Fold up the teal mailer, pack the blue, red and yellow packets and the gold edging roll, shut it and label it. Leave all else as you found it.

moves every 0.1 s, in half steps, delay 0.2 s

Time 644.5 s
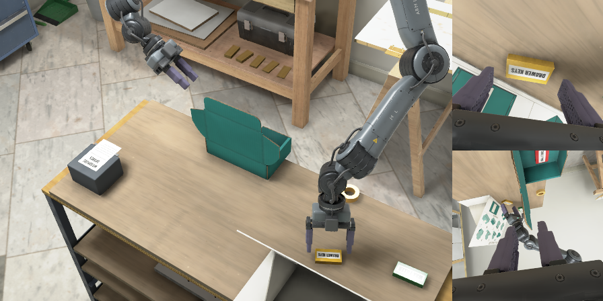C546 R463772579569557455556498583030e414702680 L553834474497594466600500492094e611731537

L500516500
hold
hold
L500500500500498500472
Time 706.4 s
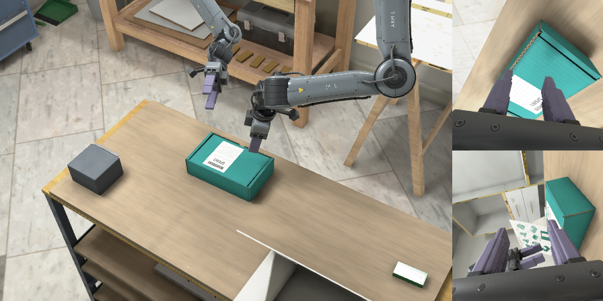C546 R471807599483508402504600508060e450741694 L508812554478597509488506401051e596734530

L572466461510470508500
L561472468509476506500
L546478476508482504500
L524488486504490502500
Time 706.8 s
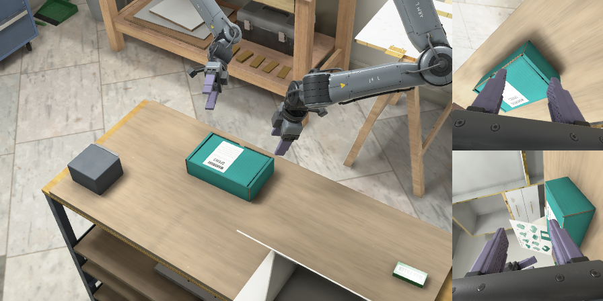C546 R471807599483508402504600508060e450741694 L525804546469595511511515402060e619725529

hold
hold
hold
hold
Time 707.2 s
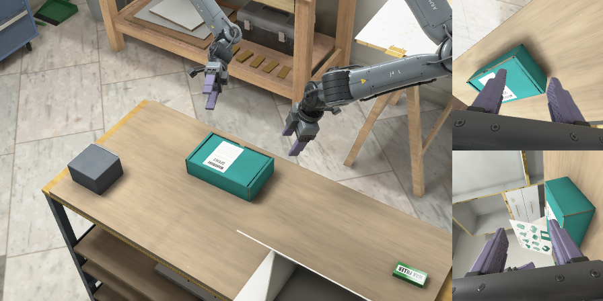C546 R471807599483508402504600508060e450741694 L531801542467594511519518403060e627719529

hold
R502500499
hold
hold
hold
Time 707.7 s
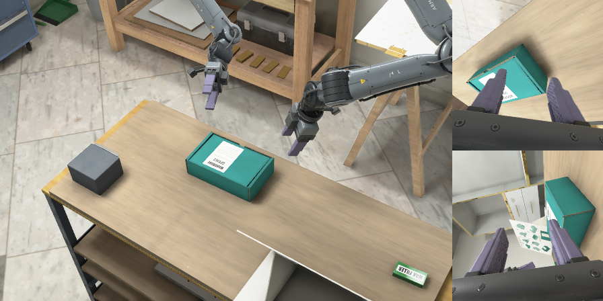C546 R472807599483508402504600508060e450741694 L531801542467594511518518403060e627720529

hold
hold
hold
hold
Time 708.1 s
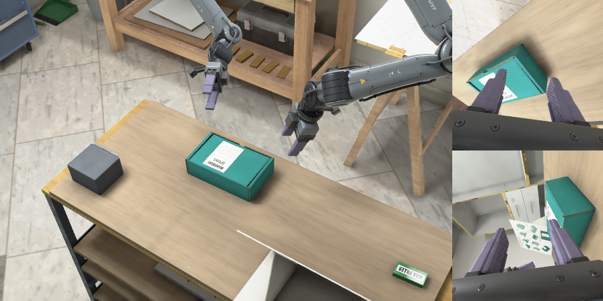C546 R472807599483508402504600508060e450741694 L531801542467594511518518403060e627720529

hold
hold
hold
hold
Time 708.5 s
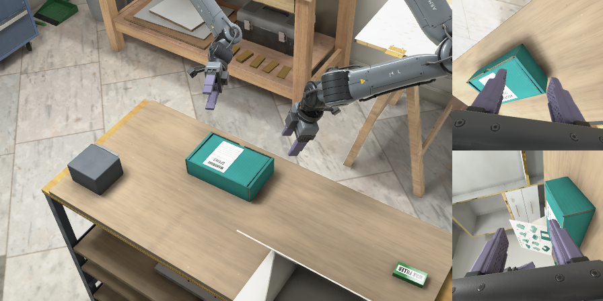C546 R472807599483508402504600508060e450741694 L531801542467594511518518403060e627720529

done
